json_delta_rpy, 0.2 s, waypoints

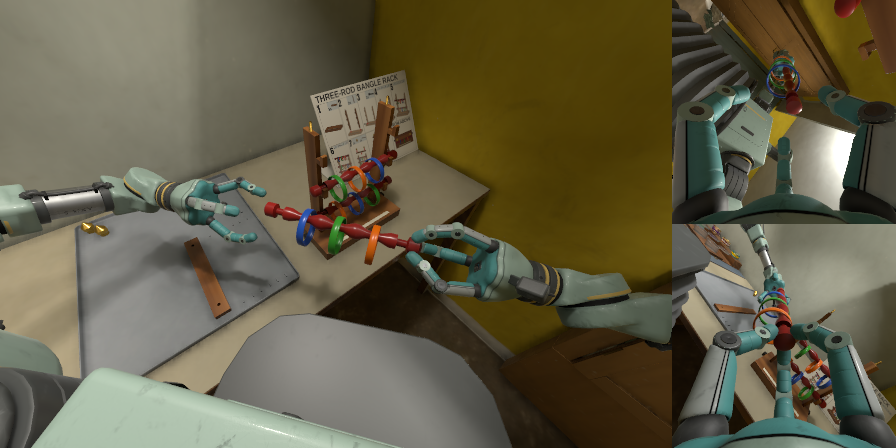R 342 -58 250, 13 99 5, 96 -14 26, 19, tips 0 -16 146, 14 9 146, -17 10 146. L 377 249 226, -7 -100 0, 98 -7 19, 85, tips 0 51 146, 44 -25 147, -43 -25 146. Base. Head 12 48. Camera 99 20 552, 65 14 -74, 21 -98 0

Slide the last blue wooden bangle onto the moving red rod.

{"right": {"position": {"x": 5.5, "y": -5.3, "z": -2.1}, "rotation": {"roll": 0.5, "pitch": 0.2, "yaw": 0.0}, "grip": 0.03, "thumb": {"thumb_x": -2.0, "thumb_y": 21.1, "thumb_z": -12.0}, "index": {"index_x": -27.9, "index_y": -14.1, "index_z": -21.0}, "middle": {"middle_x": 30.1, "middle_y": -17.8, "middle_z": -22.0}}, "left": {"position": {"x": 5.2, "y": -5.5, "z": -0.6}, "rotation": {"roll": -0.3, "pitch": -0.2, "yaw": 0.4}, "grip": 0.59, "thumb": {"thumb_x": 0.0, "thumb_y": 0.3, "thumb_z": 0.0}, "index": {"index_x": -0.4, "index_y": 0.3, "index_z": 0.0}, "middle": {"middle_x": -0.2, "middle_y": -0.3, "middle_z": 0.0}}, "base": {"forward": 25.9, "left": -25.6, "turn_left": 7.2}, "head": {"pan": -0.1, "tilt": 0.0}}
